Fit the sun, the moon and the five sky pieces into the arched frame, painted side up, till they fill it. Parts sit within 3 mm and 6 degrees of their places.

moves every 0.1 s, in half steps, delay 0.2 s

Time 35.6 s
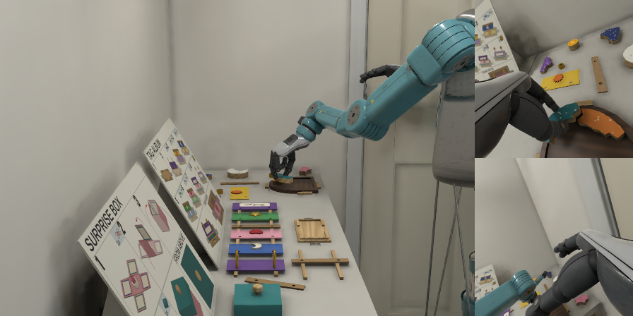C514 R609561731424534444436476573096t515488623i521606624m504606625e718591718 L532629711488598517586502550010t515471624i516438625m506455562e584574647

hold
hold
L500502500
L498504499498498499500
L499506497498496499500
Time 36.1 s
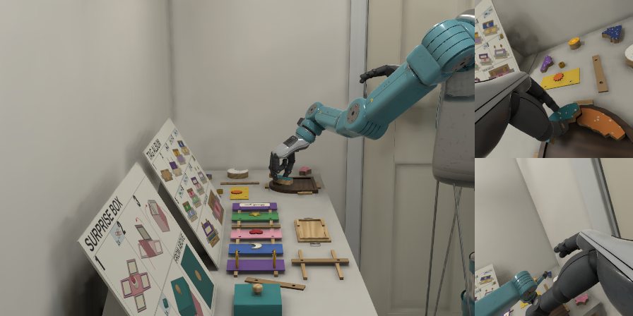C514 R609561731424534444436476573096t515488623i521606624m504606625e718591718 L532629711488598517586502551010t515471624i516438625m506455562e584574648

L499508497e492492504
L503510499500498500500e492490504
L504508500500494500500e499490508
L507506503501494498500e502492511
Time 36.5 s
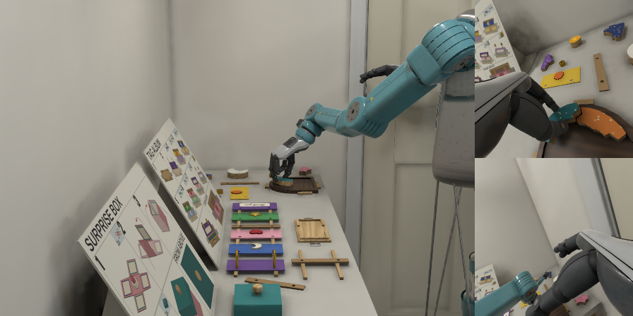C514 R609561731424534444436476573096t515488623i521606624m504606625e718591718 L532631711487598516585502553010t515471624i516438625m506455562e583572649

L506508502501496498500e501494509
L500508500500500500500e499496504
L496506500500506500500e495502496
L494506500500510500500e493506491
